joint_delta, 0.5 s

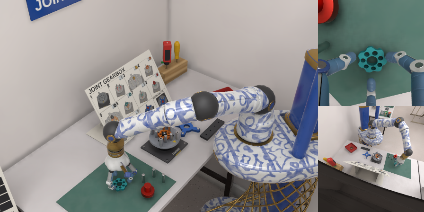R joints -32 64 -48 74 48 63 -9, 625 62 34, -1 0 -100, 98 -20 -1, 60, tips 0 -38 147, 33 19 147, -33 19 147. Torso joints 581. Base. Camera 662 1025 1148, -16 -77 -62, -98 20 0

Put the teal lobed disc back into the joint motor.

R505510511505512478496501t500500500i500500500m500500500 B500500500
